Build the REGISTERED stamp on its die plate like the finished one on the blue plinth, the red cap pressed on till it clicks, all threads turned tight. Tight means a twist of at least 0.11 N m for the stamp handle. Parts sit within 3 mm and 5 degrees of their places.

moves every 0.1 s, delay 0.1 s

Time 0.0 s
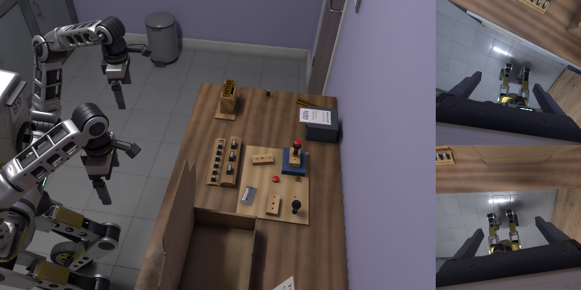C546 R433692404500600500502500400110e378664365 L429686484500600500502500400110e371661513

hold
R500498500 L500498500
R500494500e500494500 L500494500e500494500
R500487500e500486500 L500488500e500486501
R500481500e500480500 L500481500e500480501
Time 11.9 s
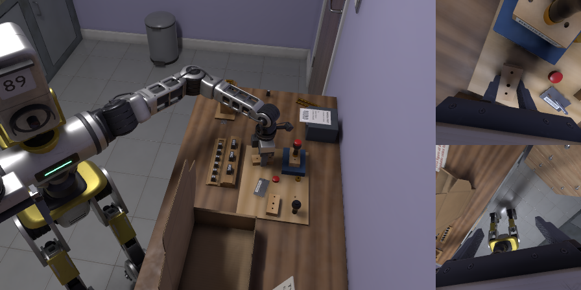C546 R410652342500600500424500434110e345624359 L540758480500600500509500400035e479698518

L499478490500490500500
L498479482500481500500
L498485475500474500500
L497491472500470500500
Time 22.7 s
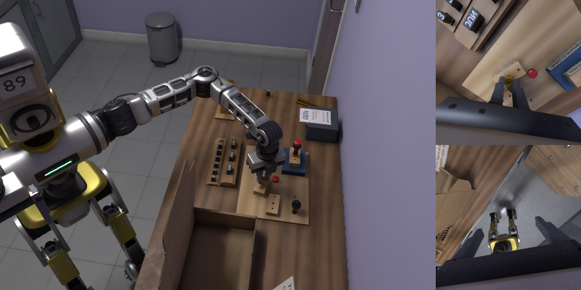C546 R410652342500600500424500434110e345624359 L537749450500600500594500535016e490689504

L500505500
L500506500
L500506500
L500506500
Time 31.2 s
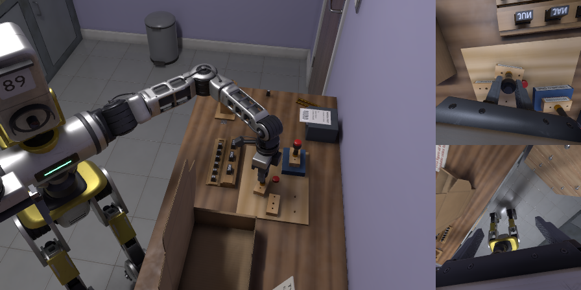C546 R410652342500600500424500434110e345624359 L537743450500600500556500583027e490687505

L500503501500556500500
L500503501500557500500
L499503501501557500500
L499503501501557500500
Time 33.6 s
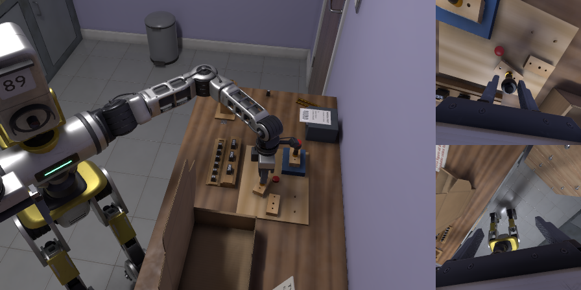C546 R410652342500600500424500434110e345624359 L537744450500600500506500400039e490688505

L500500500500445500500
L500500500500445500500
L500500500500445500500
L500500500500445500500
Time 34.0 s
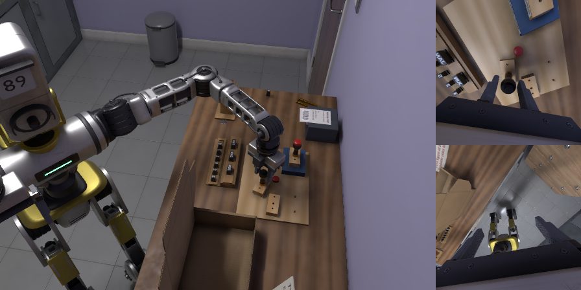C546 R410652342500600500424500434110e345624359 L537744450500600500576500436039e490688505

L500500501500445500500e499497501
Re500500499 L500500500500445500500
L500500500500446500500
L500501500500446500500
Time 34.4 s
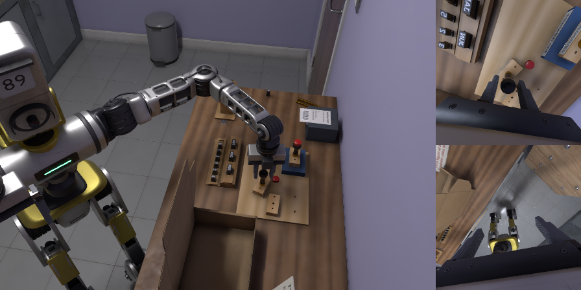C546 R410652342500600500424500434110e345623359 L537744450500600500599500512039e490688505

Re501500500 L500500500500445500500e499497501
L500500500500445500500
L500499499500445499500
L500501500501445500500
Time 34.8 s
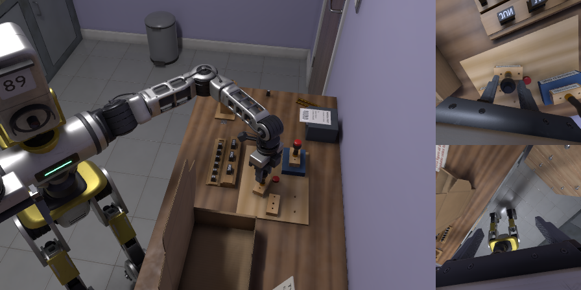C546 R410652342500600500424500434110e345624359 L537744450500600500560500580039e490688505

L500500500500445500500
L500500500500445500500
L500500500500445500500
L500500500500445500500
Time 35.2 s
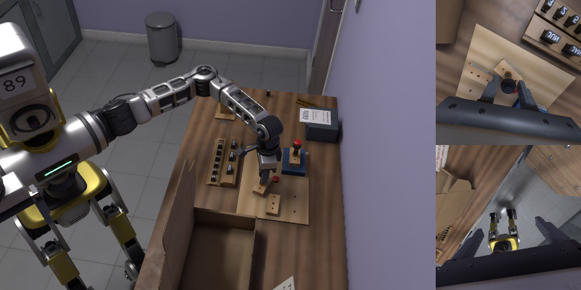C546 R410652342500600500424500434110e345624359 L537744450500600500483500598039e490688505

L500500500500445500500
L500500501500446500500
L500500500500446500500e500498499
L500500500500445500500
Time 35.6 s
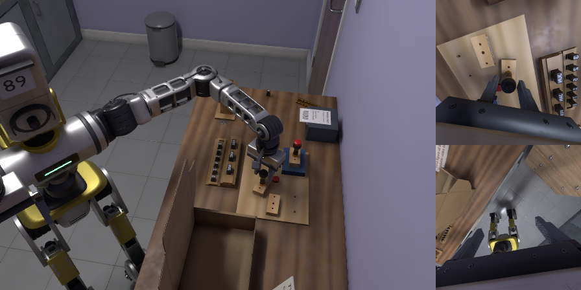C546 R410652342500600500424500434110e345624359 L537744450500600500417500555039e490688505

L500500500500449500500
L500501500500468500500
L500500500500488500500
hold
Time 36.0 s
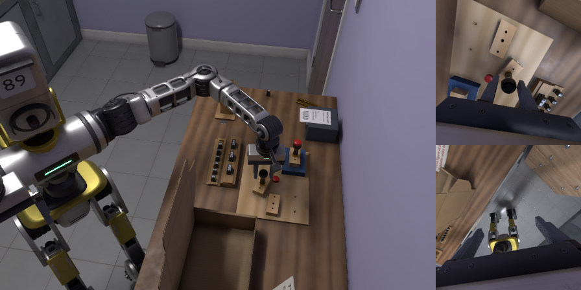C546 R410652342500600500424500434110e345624359 L537744450500600500400500500039e490688505

L500500500500500500460
hold
L500500500
hold
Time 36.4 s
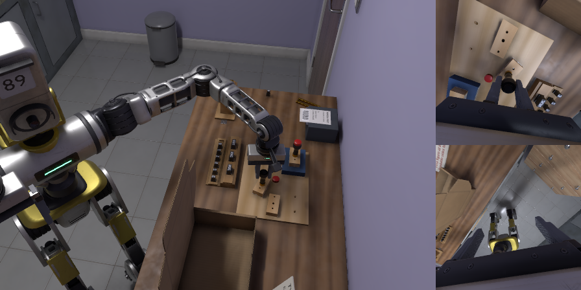C546 R410652342500600500424500434110e345624359 L537744450500600500400500499027e490688505

L500500500500504500500
L500501500500523500500
L500501500500544500500
L500502500500554500500
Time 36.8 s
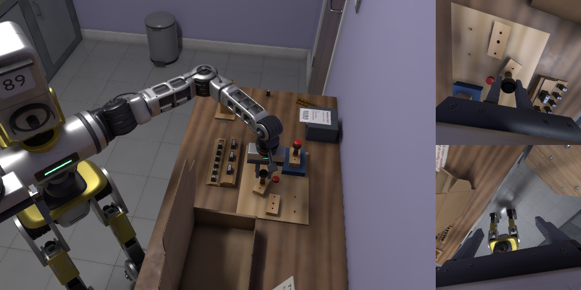C546 R410652342500600500424500434110e345624359 L537744450501600500402501522027e490688505

L500502500500556500500
L500503500501556500500
L500503500501556500500
Re500501500 L500503501501556500500e500497499
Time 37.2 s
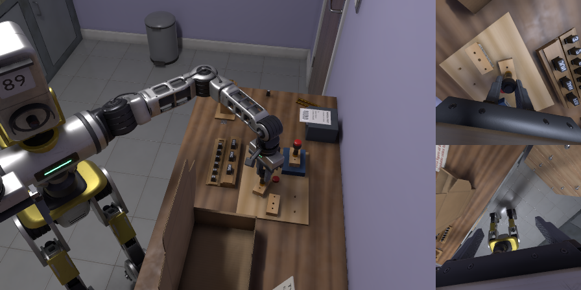C546 R410652342500600500424500434110e345623359 L537744450500600500450501587027e490688505

L500503501500556500500
L500503501501556500500
L500503501501556500500
L500503501501556500500
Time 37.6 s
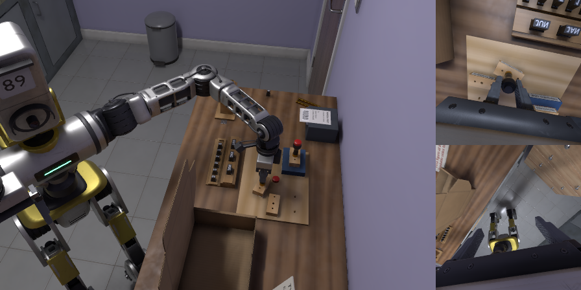C546 R410652342500600500424500435110e345624359 L537744450500600499531501595027e490688505

L500503501501556500500
L500503501501556500500
L500503501500556500500
L500503501500556500500
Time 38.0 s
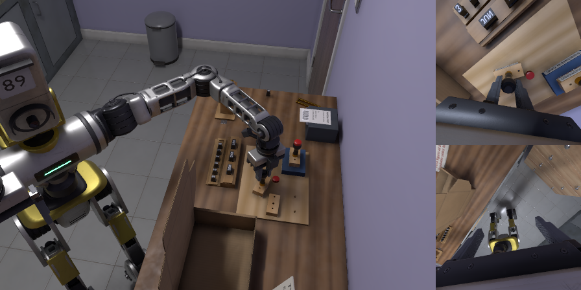C546 R410652342500600500424500434110e345624359 L537744450500600500591500541027e490688505

L500503501500556500500
L501503501500556500500
Re500501500 L501503501500556500500e500497500
L501503501500556500500
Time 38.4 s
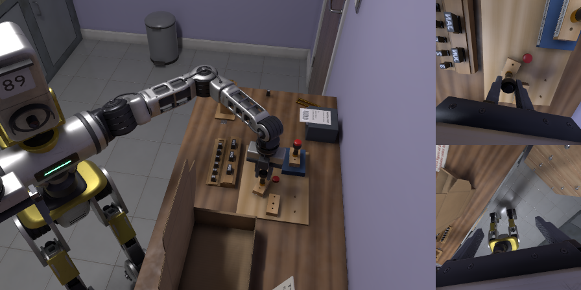C546 R410652342500600500424500434110e345624359 L537744450499600500592501461027e490688505

L501503501500556500500
L501503501500556500500
L501503501499556500500
L501503501499556500500
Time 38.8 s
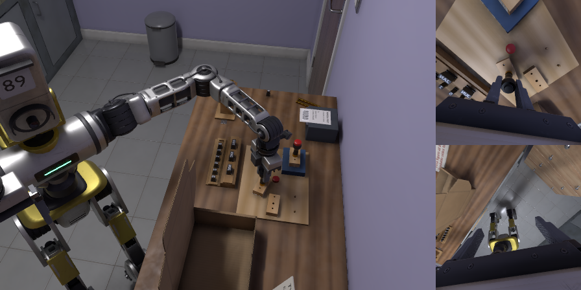C546 R410652342500600500424500434110e345624359 L537744450500600500533501406027e490688504

L501503500500556500500
L500503500500556500500
L500503500499552500500
L500503500499533500500
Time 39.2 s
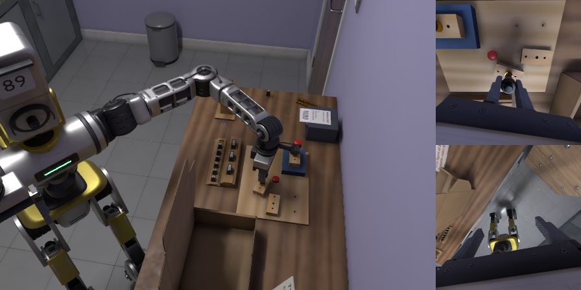C546 R410652342500600500424500434110e345624359 L537744450500600500453501412027e490688505

hold
L500503500500502501500
hold
hold
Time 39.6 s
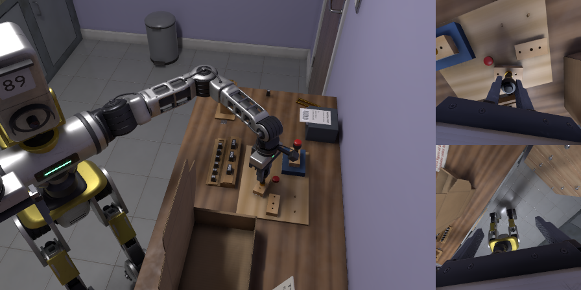C546 R410652342500600500424500434110e345624359 L537744450500600500436501423027e490688505

L500502500499500500513
L500502500500497500500
L500501500500477500500
L500499500500456500500
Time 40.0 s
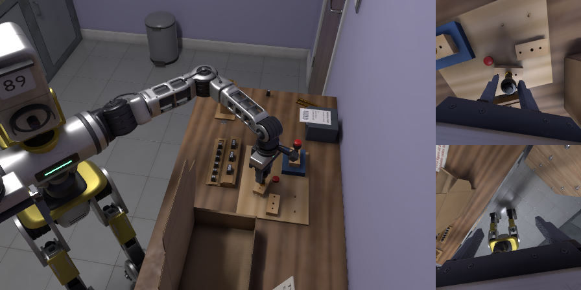C546 R410652342500600500424500434110e345624359 L537744450500600500440501420040e490688505

L500498500499446500500
L500499500499444500500
L500500500500444500500
L500500500500444501500
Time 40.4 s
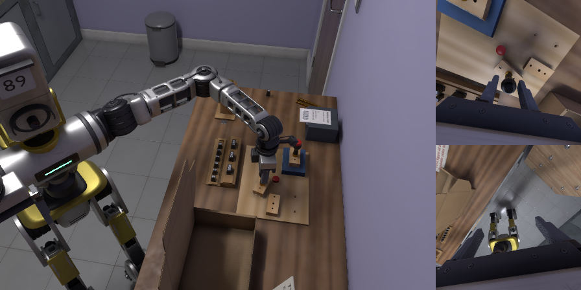C546 R410652342500600500424500434110e345624359 L537744450500600500515500401040e490689505

L500500500500444500500
L500500500500444500500
L500500500500445500500
L500500500500445500500
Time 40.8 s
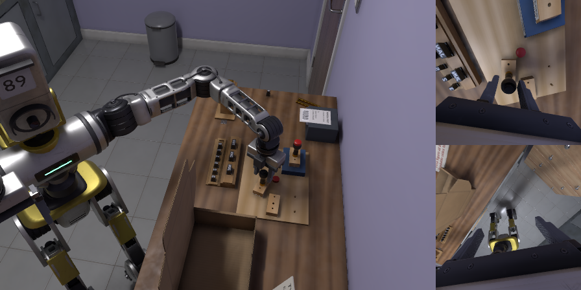C546 R410652342500600500424500434110e345624359 L537744450500600500583500444040e490689505

L500500500500444500500
L500500500500444500500
L500500500500444500500
L500500500500444500500e500497500
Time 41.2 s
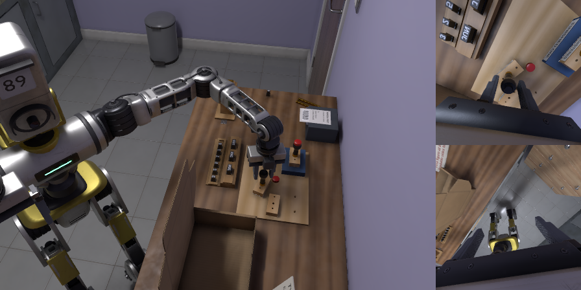C546 R410652342500600500424500434110e345624359 L537744450500600500597500523040e490689505

L500500500500444500500
L500501501500444500500
L500501501500444500500
L500500500500444500500
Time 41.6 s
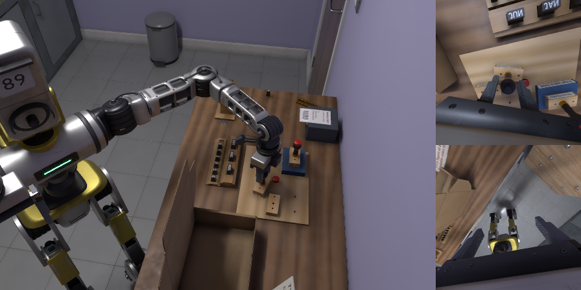C546 R410652342500600500424500434110e344623358 L537744450500600500548500588040e490689505

L500500499500444500500
L500500500500444500500
L500499500500444500500
L500500500501444500500
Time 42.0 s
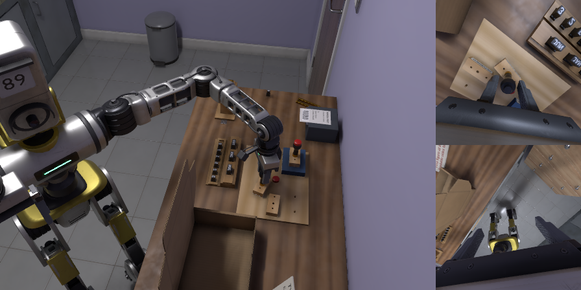C546 R410652342500600500424500434110e344623358 L537744450500600499467501595040e490689505

L500500500501445500500
L500500500500445500500
L500500500500444500500
L500500500500444500500
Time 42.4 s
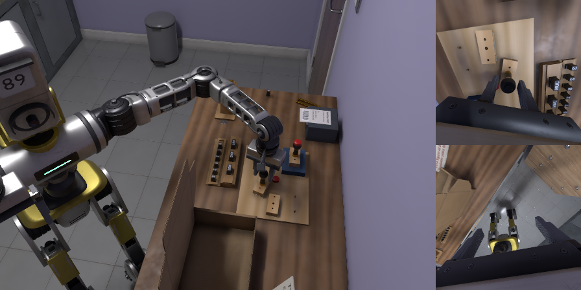C546 R410652342500600500424500434110e345623358 L537744450500600500409500540040e490689505

L500500500500444500500
Re500501500 L500500500500448500500e500497500
L500500500500467500500
hold
